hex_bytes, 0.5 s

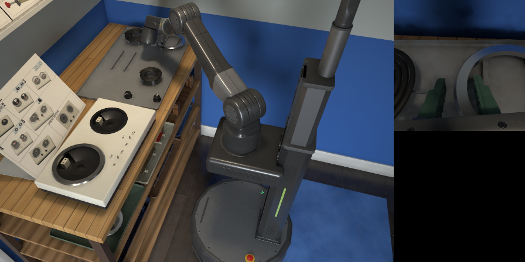R -218 982 1600, 9 55 83, 99 0 -10, 36. Base. Camera 1016, 0 74 67, 100 0 0

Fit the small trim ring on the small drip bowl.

8038058047FF7F87FDFFF800800800
